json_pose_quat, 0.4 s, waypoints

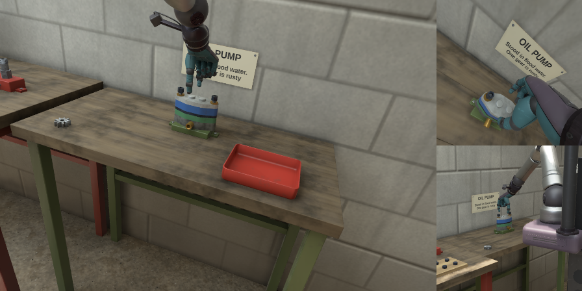R 575 -350 144, 0 0 -100, 99 -16 0, 41, tips 15 8 125, 15 86 125, 6 43 74, -10 40 66, -22 39 59. Base. Camera -213 -498 389, 88 6 -47, 14 -98 14
{"arm": {"position": [0.575, -0.350, 0.144], "rotation": [0.000, -0.763, -0.646, -0.001], "gripper": 0.041, "thumb": [0.015, 0.008, 0.125], "index": [0.015, 0.086, 0.125], "middle": [0.006, 0.043, 0.074], "ring": [-0.010, 0.040, 0.066], "little": [-0.022, 0.039, 0.059]}, "base": [0.000, 0.000, 0.000]}

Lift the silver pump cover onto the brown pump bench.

{"arm": {"position": [0.576, -0.358, 0.144], "thumb": [0.015, 0.009, 0.125], "index": [0.015, 0.086, 0.126], "little": [-0.021, 0.039, 0.059]}}
